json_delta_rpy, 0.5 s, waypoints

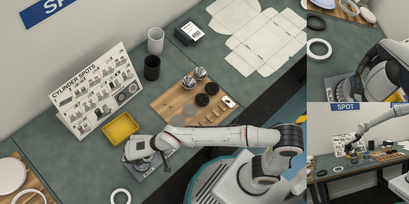R 511 352 87, 0 0 -100, 76 65 0, 0, tips 24 52 154, 26 80 156, 9 64 89, -14 60 80, -31 59 72. Base. Camera 214 678 1566, 26 -36 -89, -76 -65 4

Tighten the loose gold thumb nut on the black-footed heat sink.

{"arm": {"position": {"x": -2.0, "y": 0.1, "z": -0.7}, "rotation": {"roll": 0.0, "pitch": 0.0, "yaw": -25.6}, "thumb": {"thumb_x": 1.0, "thumb_y": 6.6, "thumb_z": -2.8}, "index": {"index_x": 0.5, "index_y": -7.8, "index_z": -3.5}, "middle": {"middle_x": 0.0, "middle_y": 0.1, "middle_z": -0.3}, "ring": {"ring_x": -0.3, "ring_y": 0.2, "ring_z": 0.0}, "little": {"little_x": 0.6, "little_y": 0.0, "little_z": -0.2}}}
